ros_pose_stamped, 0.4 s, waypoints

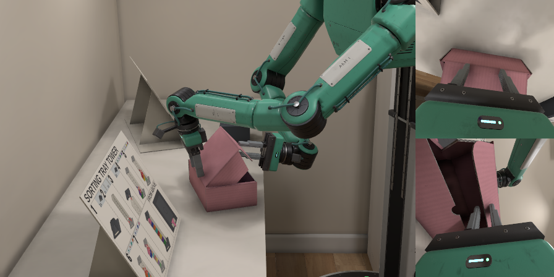R 457 -32 127, 98 -1 21, -21 0 98, 23. L 604 -3 97, -17 -1 -99, -2 -100 1, 70. Base. Camera 980 1708 812, -22 -92 -34, -97 24 -3
right_pose: {position: {x: 0.4574, y: -0.0317, z: 0.1274}, orientation: {x: 0.445, y: 0.441, z: 0.549, w: 0.553}}
right_gripper: {position: 0.0225}
left_pose: {position: {x: 0.6036, y: -0.0033, z: 0.0968}, orientation: {x: 0.996, y: -0.009, z: -0.086, w: 0.003}}
left_gripper: {position: 0.0702}
base: {forward: 0.0000, left: 0.0000, turn_left: 0.000}

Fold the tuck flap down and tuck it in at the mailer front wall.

right_pose: {position: {x: 0.4626, y: -0.0316, z: 0.1146}, orientation: {x: 0.555, y: 0.552, z: 0.438, w: 0.442}}
right_gripper: {position: 0.0300}
left_pose: {position: {x: 0.6007, y: -0.0022, z: 0.0915}, orientation: {x: 0.996, y: -0.009, z: -0.088, w: 0.002}}
base: {forward: 0.0000, left: 0.0001, turn_left: 0.000}
